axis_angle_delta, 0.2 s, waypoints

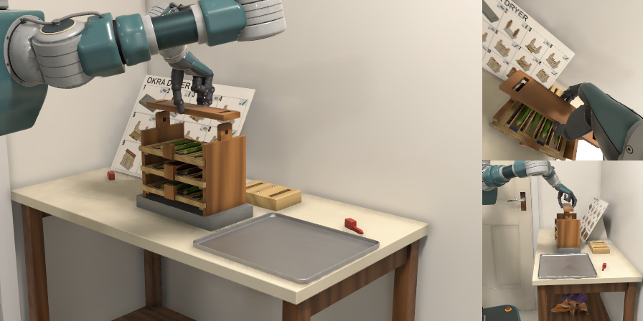R 496 -152 1038, 0 3 -100, 97 -26 0, 50, tips 15 23 124, 23 89 126, 6 88 125, -10 43 56, -22 42 51. Base. Camera -943 -1022 1342, 86 44 -25, 46 -89 0

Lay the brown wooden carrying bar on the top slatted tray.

position: 0.1 0.1 -1.0; rotation: 0.39 0.92 -0.01 0.6; gripper: 3.5; thumb: 0.0 0.8 -0.2; index: 0.0 -0.2 0.0; middle: 0.0 -0.6 -0.1; ring: 0.0 0.0 0.0; little: 0.0 0.0 0.0
base: 0.0 0.0 0.0
